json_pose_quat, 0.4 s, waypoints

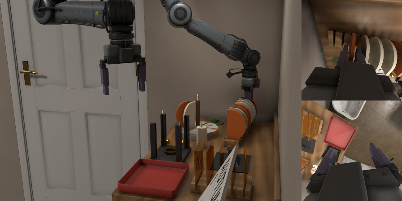R 160 -350 1120, 0 0 -100, -78 -62 0, 94. L 465 351 919, 0 0 -100, -14 -99 0, 22. Base. Camera 542 -1247 1310, -31 92 -23, 95 31 -3
{"right": {"position": [0.160, -0.350, 1.120], "rotation": [0.001, 0.900, -0.435, 0.001], "gripper": 0.094}, "left": {"position": [0.465, 0.351, 0.919], "rotation": [0.001, 0.998, -0.070, 0.001], "gripper": 0.022}, "base": [0.000, 0.000, 0.000]}

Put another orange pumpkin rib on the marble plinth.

{"left": {"gripper": 0.000}}
